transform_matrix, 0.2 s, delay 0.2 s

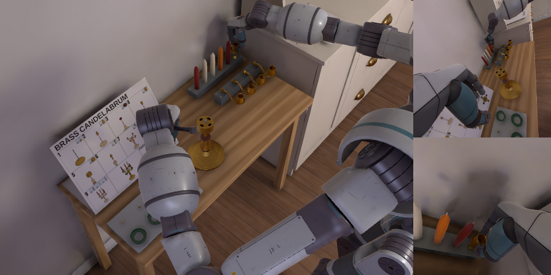R 894 -368 89, 0 1 -100, 97 -26 -1, 11, tips 21 34 153, 24 78 155, 9 54 83. L 616 291 308, -1 -1 -100, -65 76 0, 44, tips 21 -26 153, 30 -90 154, 6 -90 154. Base. Camera -68 888 1485, 41 -45 -79, -75 -67 -1
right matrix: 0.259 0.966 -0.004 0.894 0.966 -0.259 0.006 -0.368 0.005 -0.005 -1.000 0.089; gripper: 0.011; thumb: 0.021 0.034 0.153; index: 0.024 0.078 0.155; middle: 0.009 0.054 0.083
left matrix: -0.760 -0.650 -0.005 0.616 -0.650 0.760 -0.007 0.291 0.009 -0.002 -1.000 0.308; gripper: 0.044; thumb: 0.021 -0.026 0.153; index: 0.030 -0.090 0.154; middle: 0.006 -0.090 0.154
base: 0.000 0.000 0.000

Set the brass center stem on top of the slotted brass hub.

right matrix: 0.259 0.966 -0.003 0.891 0.966 -0.259 0.007 -0.366 0.006 -0.004 -1.000 0.132; gripper: 0.000; thumb: 0.023 0.045 0.150; index: 0.026 0.067 0.152; middle: 0.009 0.055 0.080
left matrix: -0.760 -0.650 -0.004 0.616 -0.650 0.760 -0.007 0.291 0.008 -0.003 -1.000 0.309
